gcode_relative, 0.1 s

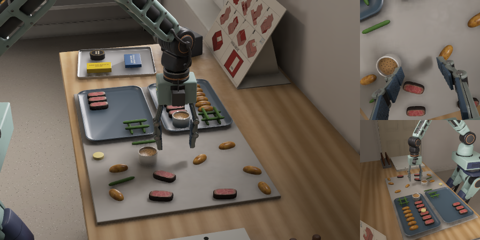R 511 136 78, 0 1 -100, 100 5 0, 72. Base. Camera 410 -1186 894, 7 87 -50, 100 -8 0

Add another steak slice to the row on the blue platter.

G91 G1 X14.0 Y-20.4 Z0.2 A-0.1 B-0.1 C-0.4 S72.2
